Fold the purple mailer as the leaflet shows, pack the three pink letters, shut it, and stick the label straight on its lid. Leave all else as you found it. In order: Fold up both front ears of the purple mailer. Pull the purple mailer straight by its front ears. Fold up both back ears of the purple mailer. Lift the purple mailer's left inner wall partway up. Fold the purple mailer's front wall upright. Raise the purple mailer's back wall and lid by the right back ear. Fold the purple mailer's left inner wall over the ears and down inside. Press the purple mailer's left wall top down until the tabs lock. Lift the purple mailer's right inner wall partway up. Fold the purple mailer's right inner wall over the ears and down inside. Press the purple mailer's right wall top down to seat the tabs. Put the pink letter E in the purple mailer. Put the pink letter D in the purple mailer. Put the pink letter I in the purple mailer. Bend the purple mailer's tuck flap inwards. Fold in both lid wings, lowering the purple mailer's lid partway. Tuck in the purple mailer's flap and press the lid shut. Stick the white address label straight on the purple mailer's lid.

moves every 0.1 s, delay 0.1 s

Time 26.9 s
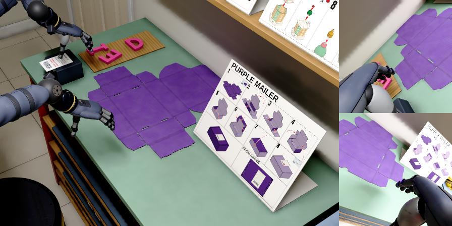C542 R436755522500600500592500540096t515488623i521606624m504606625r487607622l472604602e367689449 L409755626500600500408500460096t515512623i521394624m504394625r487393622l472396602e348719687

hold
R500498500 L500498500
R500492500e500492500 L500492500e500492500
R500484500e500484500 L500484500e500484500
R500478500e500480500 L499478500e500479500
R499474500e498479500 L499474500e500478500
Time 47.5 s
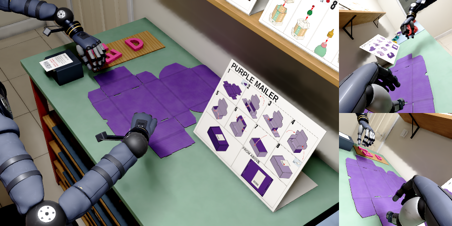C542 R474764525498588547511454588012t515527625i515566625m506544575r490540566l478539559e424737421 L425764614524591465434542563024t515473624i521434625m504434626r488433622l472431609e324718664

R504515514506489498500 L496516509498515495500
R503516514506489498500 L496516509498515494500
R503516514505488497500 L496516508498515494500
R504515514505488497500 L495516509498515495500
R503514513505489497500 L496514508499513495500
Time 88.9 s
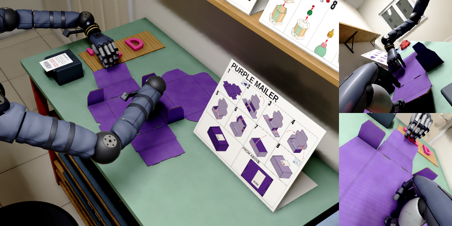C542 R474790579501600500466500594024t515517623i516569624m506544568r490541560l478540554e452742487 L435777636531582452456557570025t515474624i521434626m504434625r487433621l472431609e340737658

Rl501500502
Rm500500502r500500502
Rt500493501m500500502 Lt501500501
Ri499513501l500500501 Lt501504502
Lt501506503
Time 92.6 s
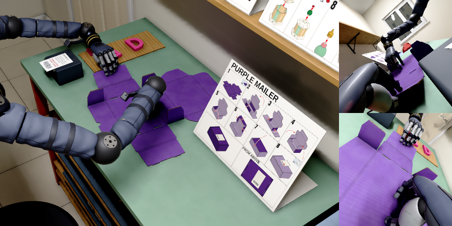C542 R474790579501600501465500594026t515517624i516574624m506544573r490540565l479540558e452742487 L435787637534578447459563566005t515466625i521447626m503446626r487447622l472446609e343744655

Lt506458476i498523488m501510494r501507496
Lt505461478r502510495
L503503501i499524487m501511494
L503502501i499524488r501510495
L503502500500499502500
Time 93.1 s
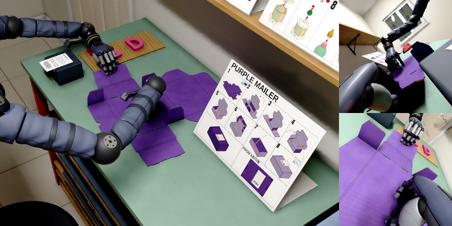C542 R474790579501600501465500594026t515517624i516574624m506544573r490540565l479540558e452742487 L435786636535577447460564566000t515461623i521448626m505446625r488447623l473450609e343744655

L503499500l500501500
L505488496i498523488m499510495l501502499
L508475490501499502500
L511469484505499504500
L513470480510499506500t506462478i498520489m501507496
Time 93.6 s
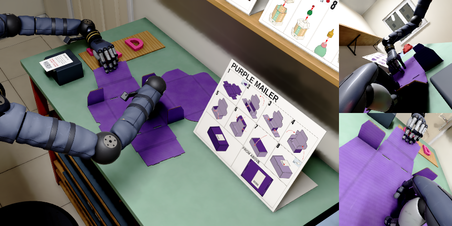C542 R474790579501600500465500594027t515517624i516574624m506544573r490540565l479540558e452742487 L436780634534578447459562567000t515461624i521450625m504448624r486448622l472449610e341741656

L515473476513499508500
L517476473515499509500
L518480471515499509500
L519484470515499509500i498518491m500506497r503510495l501507498
L519490469515499509500
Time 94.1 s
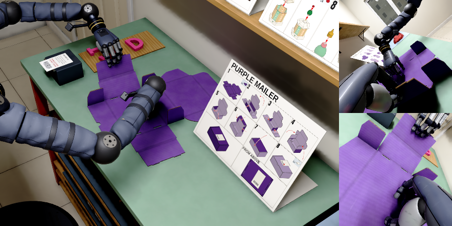C542 R474790580501600500465500594027t515517624i515574624m506544573r490540565l479540558e452742487 L443764621521594473453534581000t514461623i521451625m504448624r486448622l472446610e348727660

L519495469516498509500
L519499469516498509500e535480493
L518502471515498509500
L513504482509498506500
L507504494
